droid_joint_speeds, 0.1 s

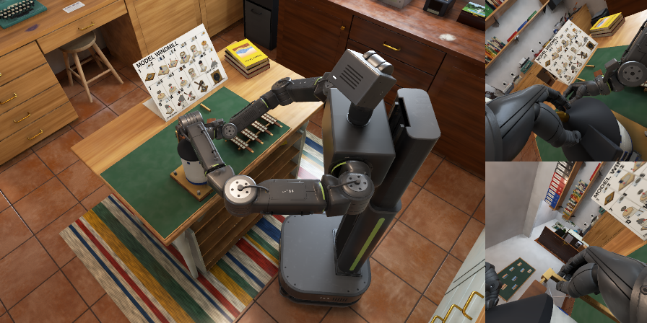R joints 43 40 -68 84 109 35 41, 655 -138 186, 62 77 16, 77 -63 6, 4, tips 13 31 105, 20 47 106, 6 48 105, -8 35 49, -18 34 45. L joints 91 12 -85 71 88 -58 1, 584 -71 252, 1 -1 -100, -52 85 -1, 40, tips 13 -13 104, 20 -64 105, 5 -66 105, -8 -35 53, -18 -33 47. Torso joints 681. Base. Camera 291 758 1226, 8 -60 -80, -100 -9 -3

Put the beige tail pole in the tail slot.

[0.08, -0.02, -0.02, -0.20, -0.15, -0.08, 0.24, 1.00, 0.000, 0.000, 0.000, 0.000, 0.000, 0.000, 0.000, 0.000, 0.000, 0.000, 0.000, 0.000, 0.000, 0.000, 0.000, 0.00, -0.01, 0.00, -0.02, 0.00, 0.00, -0.01, 0.69, 0.000, 0.000, 0.000, 0.000, 0.000, 0.000, 0.000, 0.000, 0.000, 0.000, 0.000, 0.000, 0.000, 0.000, 0.000, 0.001, 0.000, 0.000, 0.00]
